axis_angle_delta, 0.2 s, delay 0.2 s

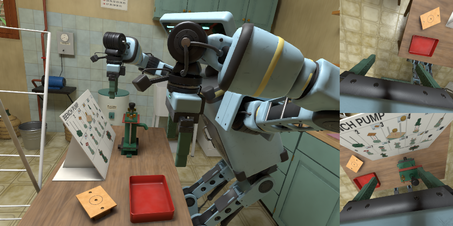R 549 -26 317, 0 0 -100, 0 -100 0, 110. L 366 473 335, 0 0 -100, 0 -100 0, 110. Base. Camera 458 855 537, -17 -93 -32, -98 15 11

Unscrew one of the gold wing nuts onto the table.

right position: 0.1 0.0 0.0
left position: 0.1 0.0 0.0
base: -3.9 -5.4 0.1
